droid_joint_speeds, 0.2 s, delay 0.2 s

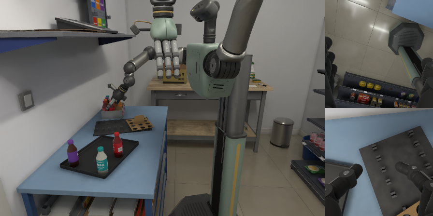R joints 95 51 -110 112 -63 -42 -109, 625 -299 194, 62 -19 -76, -28 -96 1, 48, tips 0 -34 145, 23 100 131, 0 32 146, -23 100 132. L joints 3 146 5 101 -85 57 -165, 386 456 542, 0 0 -100, 0 -100 0, 126, tips 0 76 145, 23 -74 147, 0 -74 147, -23 -74 147. Torso joints 838. Base. Camera 504 1093 636, -16 -93 -32, -98 18 -1

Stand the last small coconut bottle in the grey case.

[-0.10, -0.55, 0.12, -0.09, 0.00, 0.01, -0.09, 0.61, 0.000, 0.000, 0.000, 0.000, 0.000, 0.000, 0.000, 0.000, 0.000, 0.000, 0.000, 0.000, 0.00, -0.01, 0.00, 0.01, 0.00, -0.01, 0.01, 0.00, 0.000, 0.000, 0.000, 0.000, 0.000, 0.000, 0.000, 0.000, 0.000, 0.000, 0.000, 0.000, 0.003, 0.000, 0.000, 0.00]
